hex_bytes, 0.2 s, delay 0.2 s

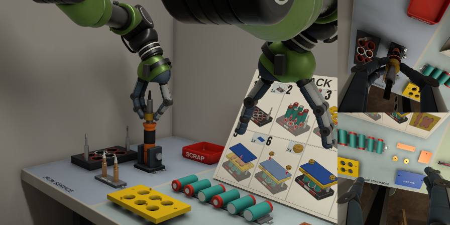R 194 176 724, 2 100 4, 87 0 -50, 126, tips 0 -75 146, 12 74 147, -12 74 147. L -45 230 1129, -8 100 5, 84 9 -53, 19, tips 0 18 144, 12 -17 146, -12 -18 146. Base. Camera 1178, 0 20 98, 100 -1 0

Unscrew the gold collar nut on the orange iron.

800800800800800800000800800800800800800800800800806801800815796309F82800800800800800800800800800800800800
